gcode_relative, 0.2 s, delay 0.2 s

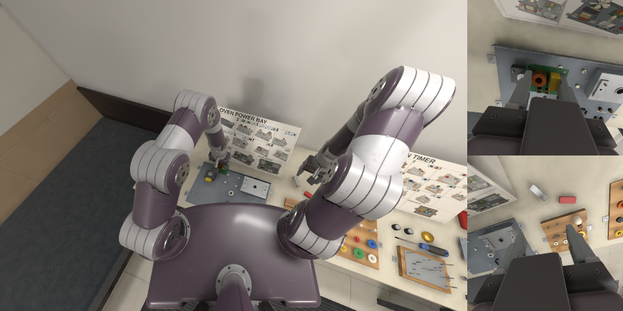R 313 -327 207, 0 0 -100, -47 -88 0, 72. L 422 61 99, 1 0 -100, -36 -93 -1, 46. Base. Camera 33 -2 907, 48 0 -87, -1 -100 0

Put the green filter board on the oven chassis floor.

T1 G91 G1 X-0.1 Y-0.3 Z-0.1
T2 G91 G1 X-11.2 Y-13.8 Z-25.7 A0.1 B0.2 C0.5 S35.8
